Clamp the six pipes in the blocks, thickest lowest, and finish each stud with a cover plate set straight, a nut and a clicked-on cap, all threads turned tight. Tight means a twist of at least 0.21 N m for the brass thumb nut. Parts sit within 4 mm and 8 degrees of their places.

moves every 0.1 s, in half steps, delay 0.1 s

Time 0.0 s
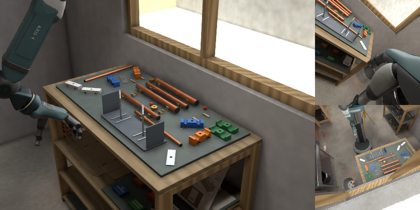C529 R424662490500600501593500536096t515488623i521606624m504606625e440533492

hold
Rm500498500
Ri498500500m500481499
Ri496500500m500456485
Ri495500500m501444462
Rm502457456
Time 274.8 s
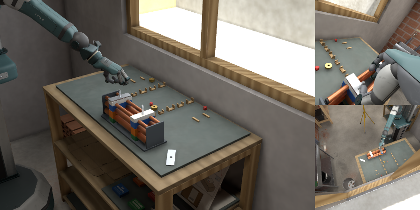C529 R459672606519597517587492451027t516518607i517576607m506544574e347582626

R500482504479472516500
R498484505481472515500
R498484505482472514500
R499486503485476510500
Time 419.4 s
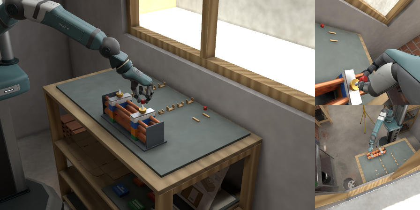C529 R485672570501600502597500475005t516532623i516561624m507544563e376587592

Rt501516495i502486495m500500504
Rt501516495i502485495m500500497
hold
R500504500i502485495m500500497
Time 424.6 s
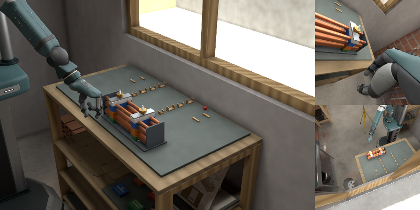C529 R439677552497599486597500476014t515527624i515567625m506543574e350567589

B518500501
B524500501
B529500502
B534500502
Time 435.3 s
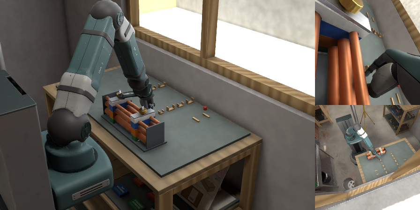C529 R491706601517598497516500599012t515528624i515566625m506544574e462581528

R499522498
R500508500
hold
hold
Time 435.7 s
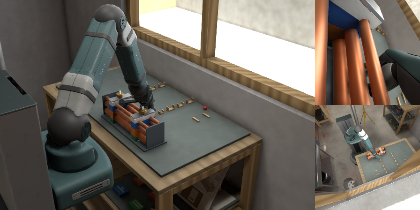C529 R491711601517598497516500599011t515528624i515565625m506544574e464584531

Rt500505500i500497500
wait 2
Rt500505500i500496500
Rt500504500
Rt500505500i500496500
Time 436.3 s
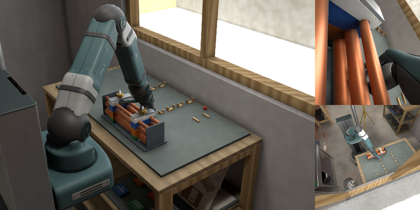C529 R491711601517598497516500599006t515532625i515561625m506544574e464584531

Rt500506499i501496500
Rt500504499i500498500
Rt501507498i501494498m500500498
Rt501508497i501493497m500500497
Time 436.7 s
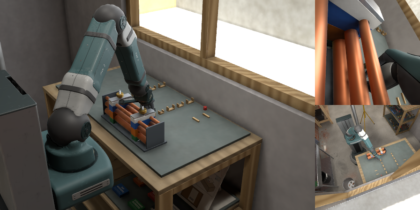C529 R491711601517598497516500599003t515533625i516560626m506544574e464584531

R500496500t501510497i502492497m500500497
R500484500i501492498m500500497
R511474503500502500500t501508498i501493498m500500497
R531472508500506500500t500505499i500495499m500500497
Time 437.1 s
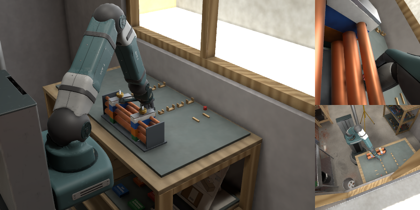C529 R492709601517598497516500599002t515535624i516560625m507544570e463583530

R557478518500508500500t500504499m500500497
R577492523500512500500
R588502526500514500500m500500499
R594504528500512500500
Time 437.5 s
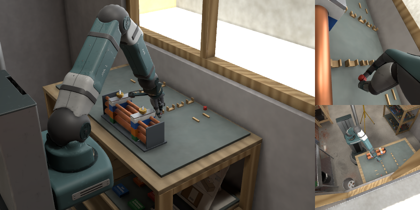C529 R504706605517599496524500597003t515534624i516560626m507544567e467584529

R594504528502512499500
R593504526502512499500t501506498i501494498
R582504523502510499500t501507498i501493498
R564502518502506499500t501508498m500500499
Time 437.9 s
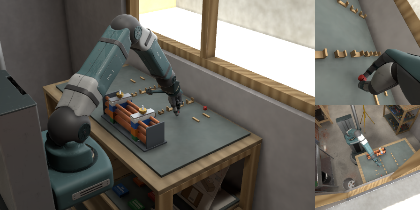C529 R523707611516599494532500595003t515534624i516559625m507544567e475592532

R540500511502504499500t501509498i501492498m500501498
R517500502500502500500t501506499i501494499
R504500500t501504499i501495498m500500499
Ri501495498m500499501
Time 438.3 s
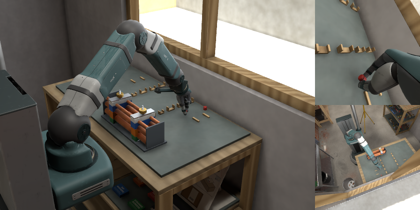C529 R530707613516599494535500594003t515534625i516560626m507545565e479596533

Rt500505499m500499502
hold
hold
hold
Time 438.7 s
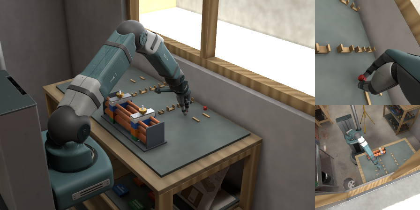C529 R530707613516599494535500594003t515533625i516559625m507544567e479597533

R500502500
hold
hold
hold
R499514498
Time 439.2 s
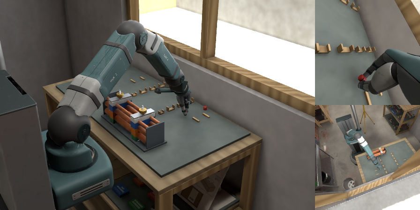C529 R530708613516598494535500594003t515534625i516559625m507544567e479597533

R497528499499498498500
R497524499499492494500
R497508499499486489500
R496502497498478483500
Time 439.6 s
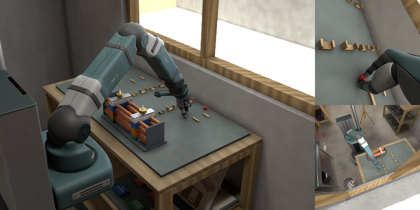C529 R530711613518598494532500595003t515533625i516559625m507544567e480599534

R496502500495472478500t501506498
R496502500494472476500t500506498i501494498
R496502497496472475500t500507498i501493498m500500499
R496502497498474474500t500508498i501492498m500501498
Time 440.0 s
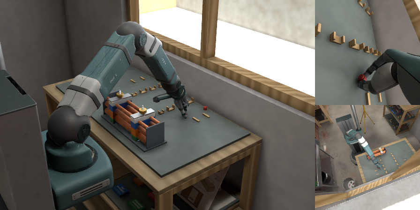C529 R530711613533594496515499599002t516534625i516560625m507544567e479598534

R495502498499474473500i501491498
R495502498501476472500m500500497
R496504497501476472500t500507498i501492498m500500498
R495504496502478470500t500505499i501495499m500500499
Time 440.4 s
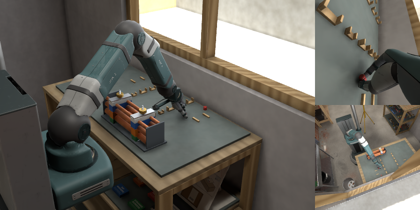C529 R529711613551586503496499600003t516534625i516560626m507545565e478597534

R495504496505480470500t500504499m500500502
R496504497503484476500i501495498
R499504498501488481500i501494498m500499503
R499500498
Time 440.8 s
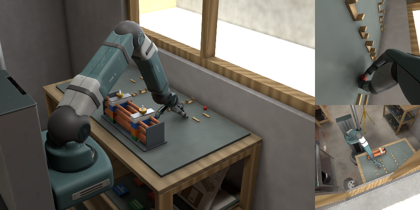C529 R529712613566574513481500598003t515534625i516560626m507544566e477598535

R499500498
hold
hold
R501482502505506506500
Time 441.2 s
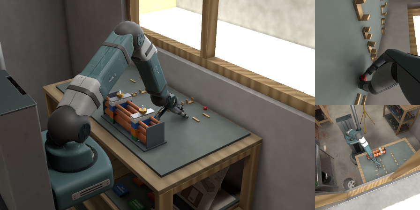C529 R529712612569571515478500598003t515534625i516559626m507544567e477598535

R503464501509512513500
R503444501513518520500
R504434498515522524500
R504428500516522526500
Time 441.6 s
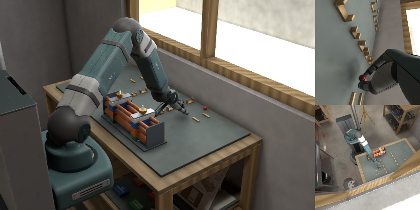C529 R529705613564576514486493599003t515534625i516559626m507544567e476594533

R504428500517524527500
R504430500517524527500
R504430498517524527500
R501434497517522525500
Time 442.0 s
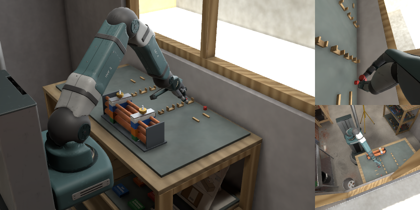C529 R529691613550585514506480598003t515534625i516559626m507544567e473584526

R498438496517522525500
R491444496517522527500
R482450496517522527500
R470460495518520526500
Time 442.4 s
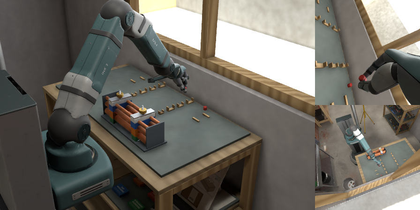C529 R528678612536591519527471592003t515534625i516559626m507544567e470577520

R460470492519518528500
R450480490518518529500
R440488489519516531500
R433496488519516531500t501505499i500495499
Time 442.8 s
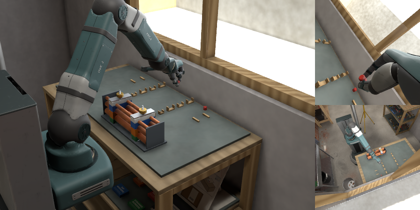C529 R519671611520594528545466582003t515534625i516560626m507544567e465572515

R428500488519514531500
R425502490517514532500
R425502490518514534500
R424502488517512532500
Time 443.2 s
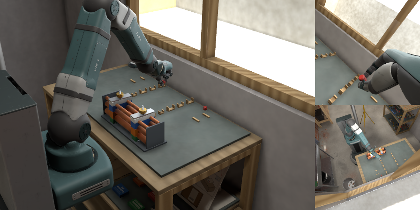C529 R504670609502592539562468572003t516534625i515560626m507544567e460568512

R425502487515512533500
R424504488514512536500
R423506491514512536500
R422508489514510536500
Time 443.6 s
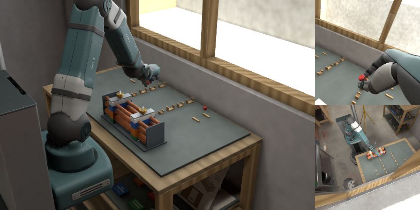C529 R488671607485585550575477562003t516534625i515560626m507544567e455566509

R422510489513510534500
R422510489512510536500
R425510490511508535500
R437510492509506529500
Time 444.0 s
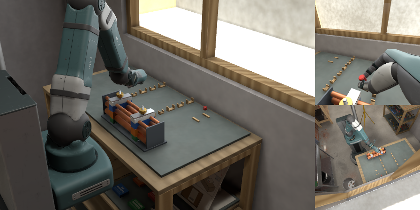C529 R471672605469573560584491554003t516534625i515560626m507544567e451565509

R454508495507504521500
R473504496504502512500
R488502499500500504500
hold
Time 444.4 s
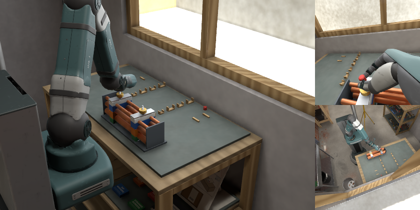C529 R461673603460564565586502551003t516534625i515560626m507544567e448565510

hold
R499500498505502504500
R501502497510506506500
R501506497514506509500
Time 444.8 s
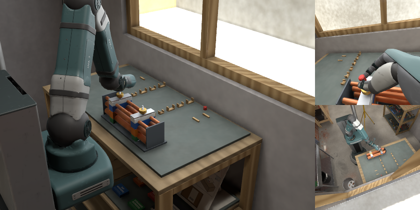C529 R461673604459563566586503550003t516534625i515560626m507544567e448565511

R501508497515508510500
R500506496515508510500
R502506495515506510500
R501506497512506510500
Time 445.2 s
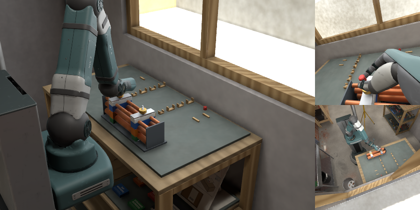C529 R461674603459553574589504546003t516534625i515560626m507544567e449567515

R501506497509504509500
hold
hold
hold
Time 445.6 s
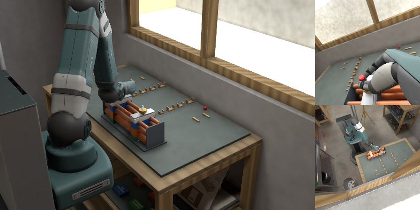C529 R461675603459546579590506544003t516534625i515560626m507544567e450569518

hold
R501502502t499504499
R501506502498500501500
R501508502
R500510500
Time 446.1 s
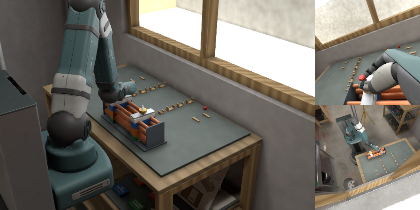C529 R461676603459546578590507543003t515534625i515560626m507544567e450570518

R500512500
R500510500
R500506500
hold
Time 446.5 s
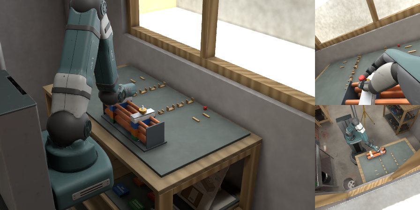C529 R461678603459546578590507544003t515533625i516560626m507544567e451571520

hold
Rt500504499i501496499
Rt500501500i500499500
Rt500499500i500501500
Rt500497500i500503500
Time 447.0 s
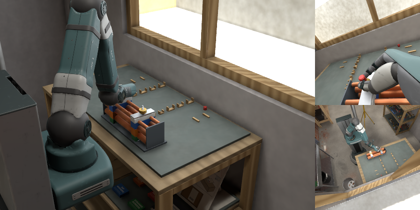C529 R461678603459546578590507544004t515533625i516560626m507544567e451571520

Rt500495500i499505500
Rt500494499i499506499m500500502
Rt500497499i500504499m500501503
Ri500501499m499501504
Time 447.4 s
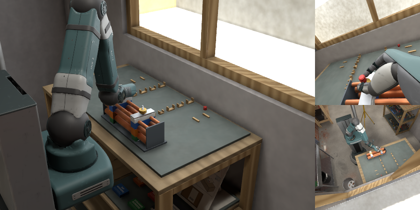C529 R461678603459546578590507544011t515528625i515565626m507544568e451571520

R502498499
R502482499497500499500
R500468500496498497500m500500502
R498472501494496492500
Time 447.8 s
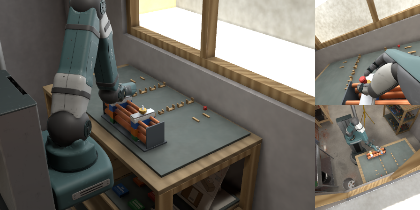C529 R461676603459547578590507544012t515528624i515566625m506544571e450570519

R499486503489492488500
R499494503488492486500m500500502
R501496502488492486500
R501496502487490484500m500499501
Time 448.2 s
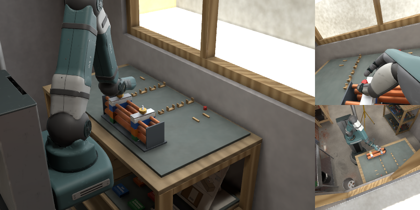C529 R461673603459556572588503548012t515528624i515566625m506544574e449567513

R500496504487490484500
R499496503488490486500
R498496501488490486500
R499496503488490486500
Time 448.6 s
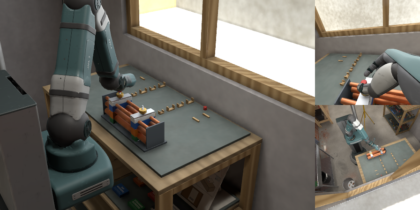C529 R461673604461567563584498554011t515528624i515566625m506543574e448565510

R500496504488490486500
R499498503486490487500
R499496503486488487500
R499496503489488488500
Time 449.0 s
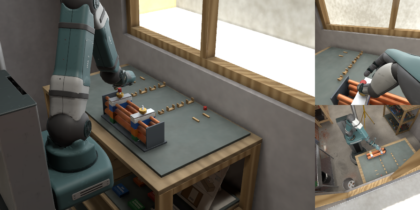C529 R461673604464576554579495561011t515528624i515566625m506543574e448564508

R499496503489488488500
R499496503489488488500
R499498503489488488500
R499498503489488488500
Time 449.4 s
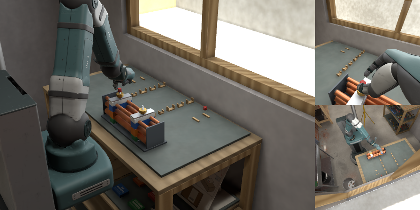C529 R461672604467584544573493568011t515528624i515566625m506543574e447563507

R499498503489488488500
R499498503487486489500
R497498504487486489500
R498496505489486488500
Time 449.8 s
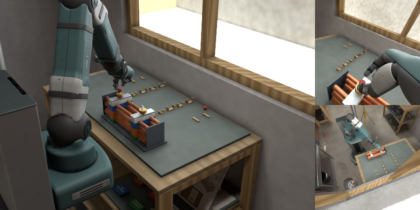C529 R461672604471590533566493575011t515528624i515566625m506543574e447563506

R499498503490486489500
R499498503490486489500
R499498503488486490500
R499498503488486490500
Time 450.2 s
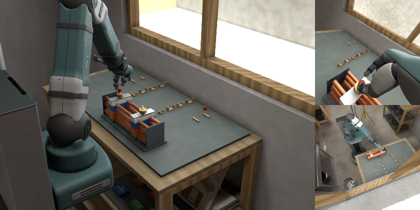C529 R461672605476594523557494582011t515528624i515566625m506543574e447563506

R499498503490486489500
R497498504490484489500
R497498504490484489500
R497498504491486491500
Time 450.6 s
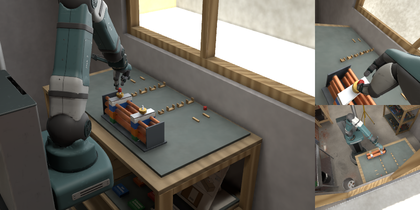C529 R461672605481597513547497588011t515528624i515566625m506543574e447563507

R498500501492488493500
hold
R500498500497498499500
R500498500
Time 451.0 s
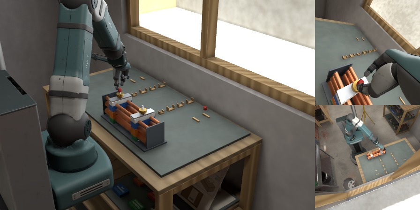C529 R461672605484599507541500591011t515528624i515566625m506543574e447563508

hold
Rt500504500i500496500
hold
Rt500504500
Rt500503500i501496500
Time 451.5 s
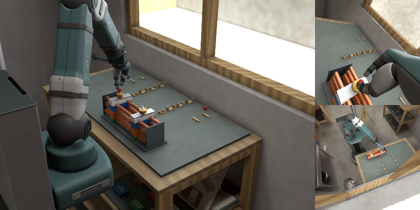C529 R460672605484599507541500591008t515530624i515563625m506543574e447563508

Rt500503500i501496500
Rt499503500i500496500
Rt500503500i500496500
Rt500504500i500496500
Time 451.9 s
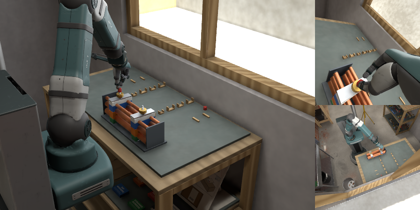C529 R460672605484599507541500591002t515534624i516559625m506543574e447563508

Ri500496500
Rt500498500i501496500
Ri501496500
Rt500501500i500499500
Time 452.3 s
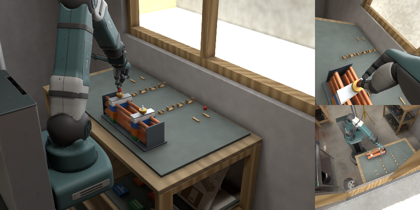C529 R460672605484599507541500591000t515537624i516554625m506543574e447563508

Rt501509498i501494497m500500499
Rt500504500i500498500m500501500
R500502500t500503501
R500506500t500503501m500500501
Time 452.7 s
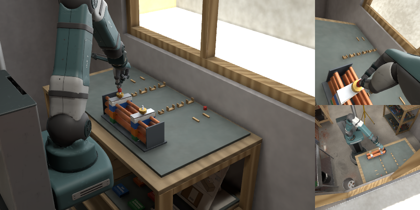C529 R460672605484599507541500591000t516539624i517551625m506543574e447563508

R500510500t500505500
R500510500t500507498i501493498m500499500
R500512500t500508497i501492497m500500497
R500518500t501512495i503486495
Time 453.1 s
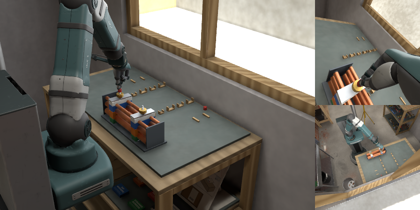C529 R460673605484599507541500591000t515540625i517552626m506543574e447564509

R500522500t500508497i501492497m500500497
R500526500m500500497
R501528502
R503532501t500510497i501493497
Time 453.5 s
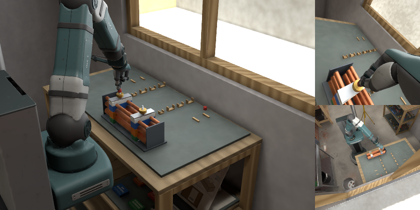C529 R460673605484598508541500591000t516539625i517548625m506543571e447564509

R502536499t500511497i501492497m500500499
R502504504t501512496i502491497m500500499
R501502502t501513496i502490496m500500498
Rt500510497i501493497
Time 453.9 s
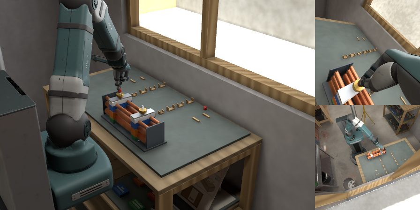C529 R460673605484599507541500591000t515539625i517548625m506544569e447564509

R501506497502500499500t501509497i500495498m500501500
Rm500500501
R501506502
R504504500t501508498m500500501
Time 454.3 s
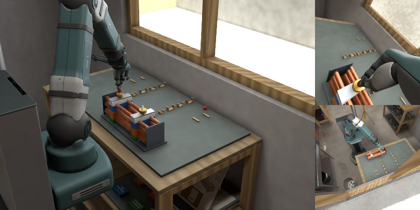C529 R460673605484599507541500591000t515539624i517550625m506544568e447564509

R521492493499502498500t500503499i500499500m500500502
R543480491499506498500t500494500i499510501m500500504
R569492502499504494500t500488500i498517501m500500505
R588514517498500488500t500488500i498518501
